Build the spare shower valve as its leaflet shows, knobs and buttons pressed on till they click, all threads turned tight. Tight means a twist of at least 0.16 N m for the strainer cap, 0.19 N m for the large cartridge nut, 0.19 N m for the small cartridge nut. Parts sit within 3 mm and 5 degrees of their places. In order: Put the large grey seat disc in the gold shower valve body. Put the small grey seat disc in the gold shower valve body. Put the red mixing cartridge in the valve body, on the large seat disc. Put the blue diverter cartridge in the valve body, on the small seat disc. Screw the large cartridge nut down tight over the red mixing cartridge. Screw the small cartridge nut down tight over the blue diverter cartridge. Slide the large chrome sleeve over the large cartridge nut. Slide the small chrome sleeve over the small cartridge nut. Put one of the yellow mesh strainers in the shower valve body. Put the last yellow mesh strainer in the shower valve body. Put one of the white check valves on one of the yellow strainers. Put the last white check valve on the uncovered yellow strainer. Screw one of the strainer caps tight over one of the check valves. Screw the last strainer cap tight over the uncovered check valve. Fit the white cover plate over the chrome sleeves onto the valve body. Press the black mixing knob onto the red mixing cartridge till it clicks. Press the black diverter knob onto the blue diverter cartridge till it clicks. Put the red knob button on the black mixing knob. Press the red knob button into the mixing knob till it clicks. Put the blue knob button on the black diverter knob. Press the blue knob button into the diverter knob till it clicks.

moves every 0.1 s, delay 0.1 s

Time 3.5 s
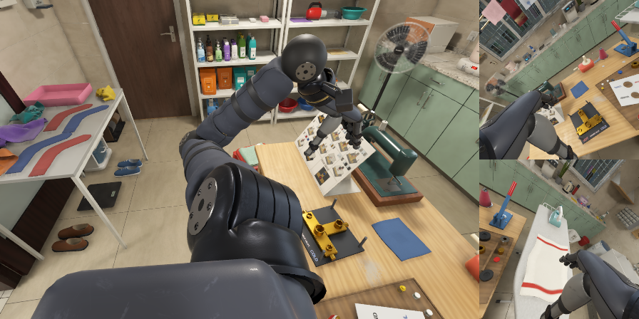C542 R596609146500600500597500478096t515488623i521606624m504606625r487607622l472604602e528619122 L553582351500600500403500475096t515512623i521394624m504394625r487393622l472396602e476591360 E586542

R499482501501504500500e509475480 L499489503500499501500
R499489500e504483487 L499494501
R500496500
R500500500500500500500
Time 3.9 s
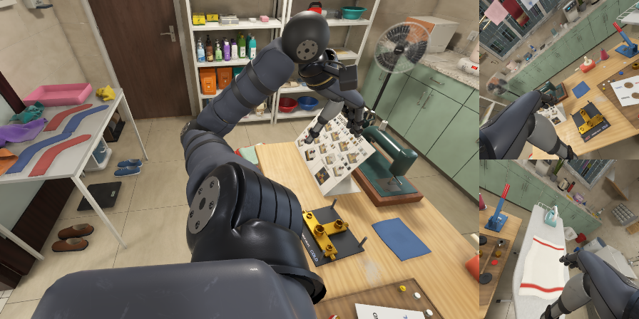C542 R596601147500600500596500473096t515488623i521606624m504606625r487607622l472604602e531610114 L553577353500600500403500475096t515512623i521394624m504394625r487393622l472396602e477586363 E586542

hold
hold
R500503500 L500503500
R500507500e500507500 L500507500e500508500
R500512500e501513499 L500512500e501514500
